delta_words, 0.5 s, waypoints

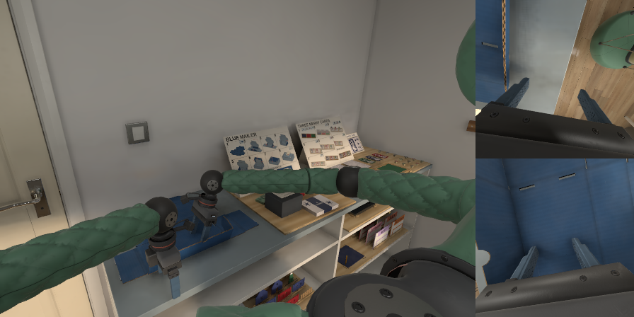R -150 587 786, -28 94 -20, -57 0 82, 67. L -195 554 548, 1 100 0, 57 0 -82, 96. Base. Camera 604, 0 34 94, 100 1 0

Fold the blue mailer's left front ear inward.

R down 10 tipaway 0 open 1 L left 2 down 22 near 1 tipaway 0 B500500500
